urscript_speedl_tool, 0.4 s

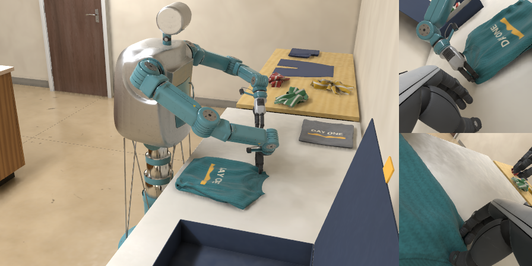R 279 872 1685, 0 100 3, -2 -3 100, 26, tips 15 25 124, 21 68 125, 4 64 125. L 287 752 1882, 0 100 0, -5 0 100, 26, tips 15 -26 124, 21 -67 126, 4 -68 125. Base. Camera 890, 1 39 92, 100 -1 0

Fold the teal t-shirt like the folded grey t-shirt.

speedl(in_tool([0.000, 0.000, 0.000, 0.00, 0.00, 0.00]), a=5) # right
rq_move(221) # right
set_thumb([0.000, 0.012, 0.001]) # right
set_index([0.000, -0.013, 0.001]) # right
set_middle([0.000, -0.012, 0.000]) # right
speedl(in_tool([0.000, 0.000, 0.000, 0.00, 0.00, 0.00]), a=5) # left
rq_move(184) # left
set_thumb([0.000, 0.000, 0.000]) # left
set_index([0.000, 0.000, 0.000]) # left
set_middle([0.000, 0.000, 0.000]) # left
set_base([0.000, 0.000, 0.000])
